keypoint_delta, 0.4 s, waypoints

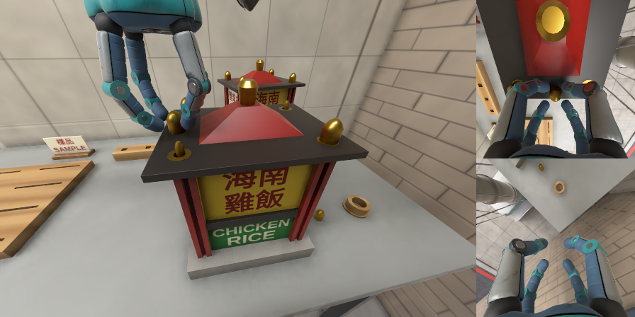R 366 -12 160, 0 100 0, 98 0 22, 37, tips 0 -25 123, 25 0 124, 0 25 123, -25 0 123. L -73 63 177, 0 100 -1, 82 -1 -57, 31, tips 0 21 123, 22 0 123, 0 -23 122, -22 0 123. Base. Head -8 35. Camera 309, 0 57 82, 100 0 0

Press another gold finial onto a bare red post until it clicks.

R500500500496500499504500501t500499500i501500500m500500500r500500500 L500505500495500503505500497t500496500i496500500m500504500r504500500 E501500
